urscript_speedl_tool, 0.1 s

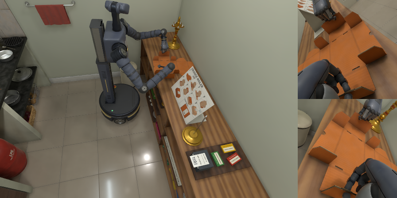R 256 1132 1158, 0 100 -3, 11 3 99, 0, tips 17 33 107, 20 48 106, 6 46 62, -10 42 56, -22 42 51. L 234 1132 1510, -1 100 3, -23 -3 97, 0, tips 17 -33 107, 20 -48 106, 7 -45 62, -10 -42 56, -22 -42 51. Base. Camera 1186, 6 80 60, 100 -7 0

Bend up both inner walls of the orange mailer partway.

speedl(in_tool([0.007, 0.014, 0.025, 0.44, -0.01, 0.08]), a=5) # right
rq_move(255) # right
set_thumb([0.000, 0.000, 0.000]) # right
set_index([0.000, 0.000, 0.000]) # right
set_middle([0.000, 0.000, 0.000]) # right
set_ring([0.000, 0.000, 0.000]) # right
set_little([0.000, 0.000, 0.000]) # right
speedl(in_tool([0.010, -0.026, 0.013, -0.41, -0.01, 0.01]), a=5) # left
rq_move(255) # left
set_thumb([0.000, 0.000, 0.000]) # left
set_index([0.000, 0.000, 0.000]) # left
set_middle([0.000, 0.000, 0.000]) # left
set_ring([0.000, 0.000, 0.000]) # left
set_little([0.000, 0.000, 0.000]) # left
set_base([0.000, 0.000, 0.00])
